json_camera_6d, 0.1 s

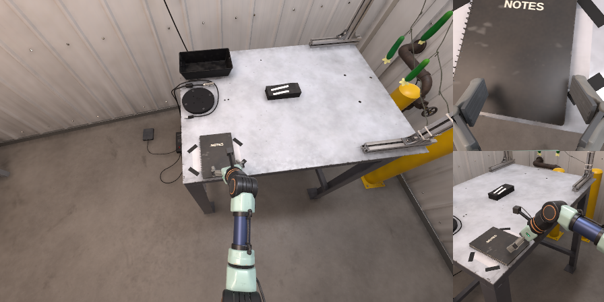R -4 61 793, -24 -22 95, 95 -25 18, 96. Base. Camera 1620, 0 -45 -89
{"arm": {"position": [-0.004, 0.061, 0.793], "rotation": [-0.195, -0.943, -0.270, 0.951, -0.249, 0.183], "gripper": 0.096}, "base": [0.000, 0.000, 0.000]}

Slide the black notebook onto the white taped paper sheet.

{"arm": {"position": [0.004, 0.065, 0.763], "rotation": [-0.200, -0.943, -0.266, 0.951, -0.252, 0.177], "gripper": 0.096}, "base": [0.000, 0.000, 0.000]}
